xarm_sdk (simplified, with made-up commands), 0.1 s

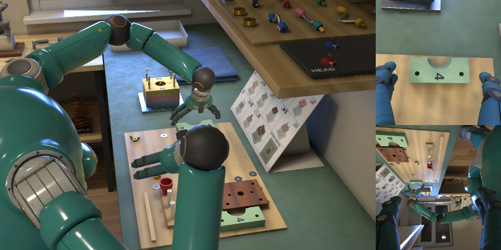R 302 -243 332, 8 76 -64, -100 10 -1, 126, tips 0 -75 146, 12 74 147, -12 74 147. L 606 309 67, 10 47 -87, 97 -23 -1, 126, tips 0 80 143, 12 -79 144, -12 -79 144. Base. Camera 27 -945 877, 34 78 -52, 91 -40 0
right.set_servo_cartesian([302.3, -242.9, 332.0, -179.4, 50.1, -95.2])
right.set_gripper_position(850)
right.move_thumb(0.0, -74.9, 145.6)
right.move_index(11.5, 73.7, 146.7)
right.move_middle(-11.5, 73.7, 146.7)
left.set_servo_cartesian([605.6, 309.4, 67.1, -179.4, -29.0, 76.4])
left.set_gripper_position(850)
left.move_thumb(0.0, 80.5, 142.5)
left.move_index(11.5, -79.1, 143.8)
left.move_middle(-11.5, -79.3, 143.6)
base.move(0.0, 0.0, 0.0)

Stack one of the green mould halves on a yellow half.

right.move_index(11.5, 73.6, 146.8)
right.move_middle(-11.5, 73.6, 146.8)
left.set_servo_cartesian([605.6, 309.4, 57.6, -179.4, -29.0, 76.9])
left.move_thumb(0.0, 80.8, 142.4)
left.move_index(11.5, -79.8, 143.4)
left.move_middle(-11.5, -79.8, 143.2)
base.move(0.0, 0.2, 0.0)
